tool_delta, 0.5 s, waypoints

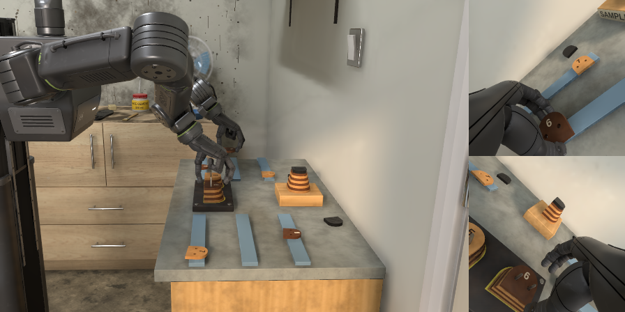R -46 349 1035, 1 100 -1, 100 -1 5, 51, tips 13 6 105, 20 70 106, 5 70 105, -8 35 48, -18 34 44. L -9 357 1364, 0 100 0, -99 0 -11, 37, tips 12 -13 105, 20 -62 105, 5 -62 105, -8 -34 48, -18 -35 43. Base. Camera 423, 0 27 96, 100 -2 0

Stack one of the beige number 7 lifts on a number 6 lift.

R380488499501500504508t499497500i500504500m500504500r500499506l501500506 L613535473500500503485t501488498i499507499m500505499r500499499l500500500 B500500500
